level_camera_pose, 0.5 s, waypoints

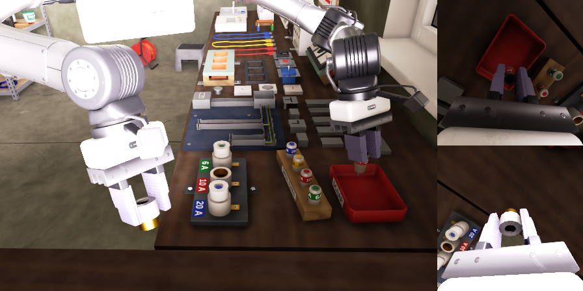R -108 306 339, 20 92 -34, -72 -10 -69, 34. L 254 360 530, 15 94 -31, -90 0 -43, 21. Base. Camera 454, -2 53 84, 100 4 0
R473576335520592466428490431034 L564590383515594469410500457021 B500500500

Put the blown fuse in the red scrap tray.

R473576335520592466428490431000 L563599383515594469410500457017
